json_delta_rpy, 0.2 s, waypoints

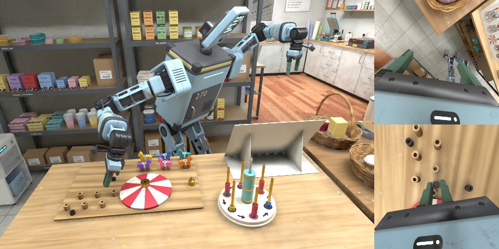R 153 -712 76, -17 -37 -91, -91 41 0, 19. L 421 418 380, 0 0 -100, 0 -100 0, 110. Base. Camera 966 -1044 727, -63 64 -44, 72 69 -2

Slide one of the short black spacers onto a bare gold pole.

{"right": {"position": {"x": 30.6, "y": 28.6, "z": 26.3}, "rotation": {"roll": 0.0, "pitch": 0.3, "yaw": 9.7}, "grip": 0.00}, "left": {"position": {"x": 0.2, "y": 0.0, "z": -0.1}}, "base": {"forward": -0.1, "left": 0.0, "turn_left": 0.0}}
